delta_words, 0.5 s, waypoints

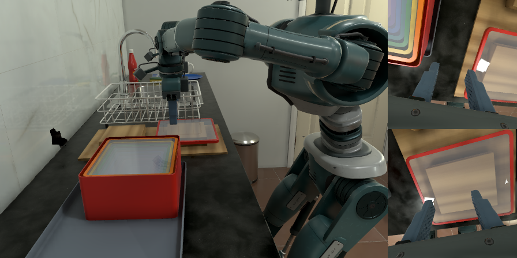R -69 250 1045, 0 100 -8, -3 8 100, 56. L -65 265 863, -1 99 11, -2 -11 99, 40. Base. Camera 415, -1 33 94, 100 3 0

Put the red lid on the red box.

R right 26 down 22 away 93 tipaway 1 ccw 1 L right 28 down 21 away 84 tipaway 0
